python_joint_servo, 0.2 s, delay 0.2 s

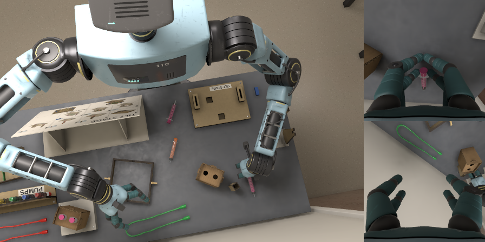R joints 92 60 -106 123 -111 45 114, 476 -114 1050, 39 41 -82, -73 69 0, 84, tips 19 -50 131, 19 50 131, -19 50 131, -19 -50 131. L joints 3 44 -26 99 40 -82 -56, 388 307 815, 0 0 -100, -16 99 0, 0, tips 18 5 132, 19 -9 132, -19 -17 131, -19 14 131. Torso joints 815. Base. Camera 446 44 2101, -21 3 -98, 13 99 0
right.servo_j([1.605, 1.041, -1.848, 2.147, -1.938, 0.785, 1.996])
right.gripper.move(0.084)
right.move_thumb(0.019, -0.050, 0.131)
right.move_index(0.019, 0.050, 0.131)
right.move_middle(-0.019, 0.050, 0.131)
right.move_ring(-0.019, -0.050, 0.131)
left.servo_j([0.057, 0.760, -0.450, 1.729, 0.701, -1.439, -0.976])
left.gripper.move(0.000)
left.move_thumb(0.018, 0.005, 0.132)
left.move_index(0.019, -0.009, 0.132)
left.move_middle(-0.019, -0.017, 0.131)
left.move_ring(-0.019, 0.014, 0.131)
torso.move(0.815)
base.move(0.000, 0.000, 0.000)

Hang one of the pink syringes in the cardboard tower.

right.servo_j([1.607, 1.042, -1.847, 2.149, -1.936, 0.787, 1.996])
right.move_middle(-0.019, 0.051, 0.131)
left.servo_j([0.032, 0.877, -0.306, 2.025, 0.784, -1.616, -0.879])
left.move_thumb(0.018, 0.001, 0.130)
left.move_index(0.019, -0.003, 0.129)
left.move_middle(-0.019, -0.011, 0.129)
left.move_ring(-0.019, 0.010, 0.130)
torso.move(0.814)
